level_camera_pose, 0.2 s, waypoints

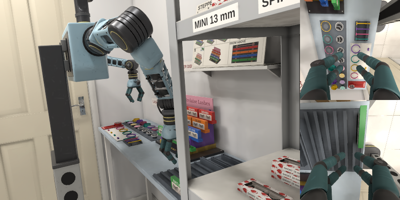R 66 344 838, 4 100 3, -91 5 -42, 19, tips 19 -18 130, 19 18 130, -19 16 130, -19 -17 130. L -111 206 1498, 1 100 0, -91 1 -42, 32, tips 19 24 131, 19 -24 132, -19 -25 132, -19 24 131. Base. Camera 451, -1 14 99, 100 9 0
R517586460504600503409505458019t500500500i500500500m500500500r500500500 L472552624501600500409501458032t500500500i500500500m500500500r500500500 B500500500

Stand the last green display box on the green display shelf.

R517588444503600501409504459021t500499500i500500501m500501500r500500501 B499500500
